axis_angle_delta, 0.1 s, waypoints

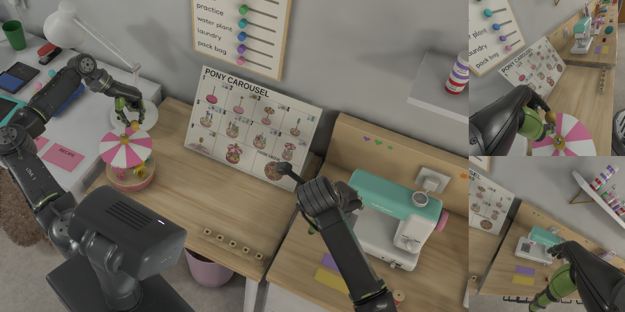R 484 -129 360, 0 0 -100, 100 0 0, 96, tips 15 -12 123, 21 106 124, 4 106 125, -13 107 122, -28 104 102. L 405 521 211, -14 -33 -93, -92 39 0, 12, tips 14 -27 124, 15 -63 126, 7 -45 63, -10 -43 56, -22 -42 51. Base. Camera -112 -392 1329, 45 43 -78, 72 -70 3

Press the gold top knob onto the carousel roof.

right position: 0.0 0.0 0.0; rotation: 0.72 -0.69 0.07 0.1
left position: -2.9 1.6 -0.6; rotation: -0.74 -0.17 -0.65 0.2; gripper: 0.0; thumb: 0.2 -1.0 -0.2; index: 0.1 1.0 -0.3; middle: 0.0 0.0 0.0; ring: 0.0 0.0 0.0; little: 0.1 0.1 0.1
base: 0.0 0.0 0.0
